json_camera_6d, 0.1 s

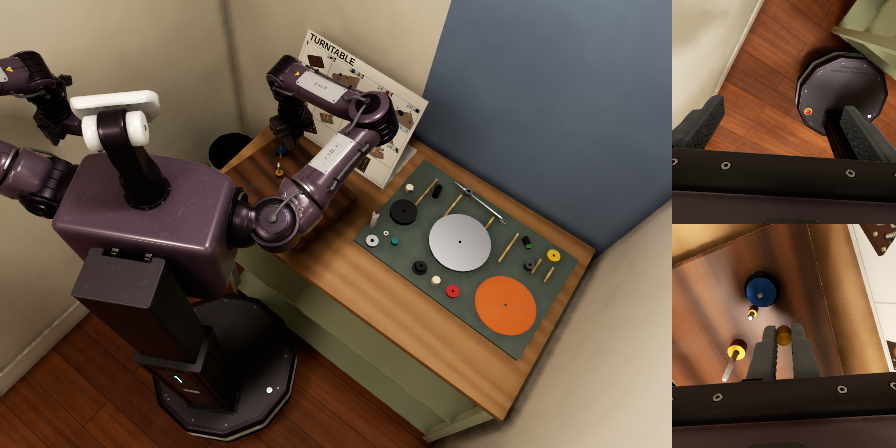R -127 -233 1453, -6 47 88, 87 -41 27, 13. L -676 -209 1315, -6 47 88, 99 16 -2, 110. Base. Camera 1293, 6 -47 -88
{"right": {"position": [-0.127, -0.233, 1.453], "rotation": [-0.492, -0.782, 0.382, 0.869, -0.412, 0.275], "gripper": 0.013}, "left": {"position": [-0.676, -0.209, 1.315], "rotation": [0.153, -0.868, 0.473, 0.986, 0.163, -0.021], "gripper": 0.110}, "base": [0.000, 0.000, 0.000]}

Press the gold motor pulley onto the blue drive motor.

{"right": {"position": [-0.157, -0.247, 1.455], "rotation": [-0.464, -0.793, 0.393, 0.884, -0.387, 0.262], "gripper": 0.006}, "left": {"position": [-0.677, -0.209, 1.315], "rotation": [0.153, -0.869, 0.471, 0.986, 0.163, -0.021], "gripper": 0.110}, "base": [0.000, 0.000, 0.000]}
